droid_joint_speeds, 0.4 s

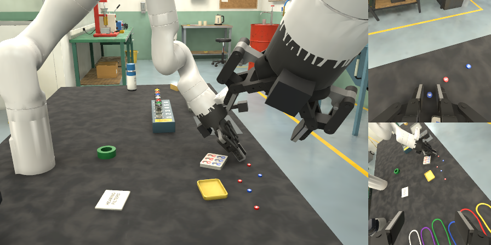R joints -8 20 -7 104 -42 65 79, 458 -151 267, -2 64 -76, 82 -43 -38, 85. L joints 7 46 11 123 -135 31 156, 593 260 27, 54 -25 -80, -42 -91 0, 23. Camera 270 -524 400, 20 92 -33, 98 -22 0

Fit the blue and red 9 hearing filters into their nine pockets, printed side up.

[0.00, 0.00, 0.00, 0.00, 0.00, 0.00, 0.00, 0.00, -0.01, -0.03, -0.01, 0.00, 0.03, -0.03, -0.02, 0.73]
